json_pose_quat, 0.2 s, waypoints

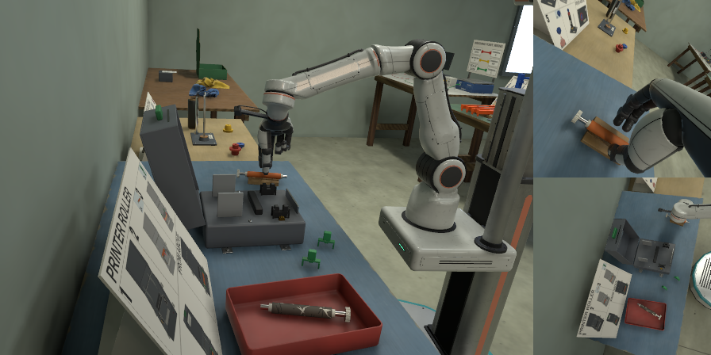R 597 -103 59, -1 -1 -100, -9 -100 1, 34, tips 21 39 177, 34 94 178, 9 94 178, -14 57 94, -30 55 85. Camera 756 1184 527, -12 -92 -37, -99 10 7
{"arm": {"position": [0.597, -0.103, 0.059], "rotation": [0.006, 0.999, -0.047, -0.006], "gripper": 0.034, "thumb": [0.021, 0.039, 0.177], "index": [0.034, 0.094, 0.178], "middle": [0.009, 0.094, 0.178], "ring": [-0.014, 0.057, 0.094], "little": [-0.030, 0.055, 0.085]}}

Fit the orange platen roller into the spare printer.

{"arm": {"position": [0.597, -0.103, 0.054], "thumb": [0.021, 0.038, 0.177], "ring": [-0.014, 0.058, 0.094], "little": [-0.029, 0.056, 0.085]}}
